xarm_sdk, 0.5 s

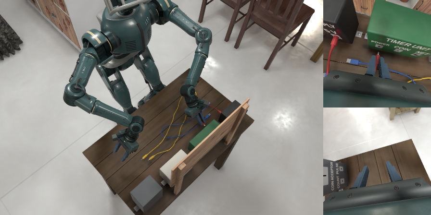R 490 -461 929, -3 -59 -81, -100 6 0, 50. L 619 -5 849, 60 0 -80, 0 -100 0, 10. Base. Camera 984 -654 2246, -36 34 -87, 69 73 0
right.set_servo_cartesian([490.2, -461.1, 928.7, -179.7, -35.9, -93.3])
right.set_gripper_position(384)
left.set_servo_cartesian([619.3, -5.3, 849.3, -179.8, -36.6, 0.1])
left.set_gripper_position(80)
base.move(0.0, 0.0, 0.0)

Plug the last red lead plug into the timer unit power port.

right.set_servo_cartesian([490.2, -460.9, 928.9, -179.7, -35.9, -93.3])
left.set_servo_cartesian([634.0, -3.6, 850.1, -180.0, -37.1, 0.2])
left.set_gripper_position(3)
base.move(0.1, 0.0, 0.0)
